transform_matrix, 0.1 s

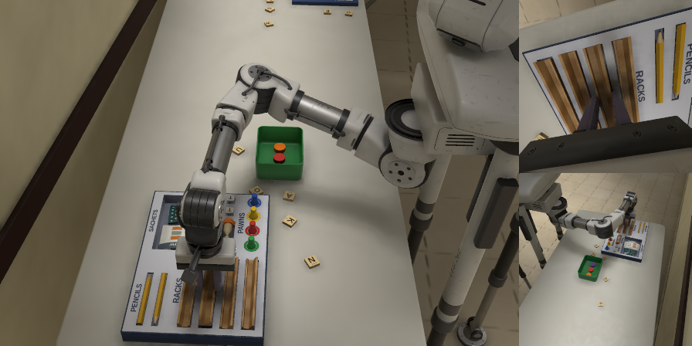R 653 234 62, 0 0 -100, 100 -1 0, 24. Base. Camera 532 954 1056, 2 -73 -69, -100 -3 1
matrix: 0.006 1.000 -0.003 0.653 1.000 -0.006 -0.003 0.234 -0.003 -0.003 -1.000 0.062; gripper: 0.024
base: 0.000 0.000 0.000

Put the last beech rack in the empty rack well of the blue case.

matrix: 0.004 1.000 -0.003 0.654 1.000 -0.004 -0.002 0.234 -0.002 -0.003 -1.000 0.057; gripper: 0.000
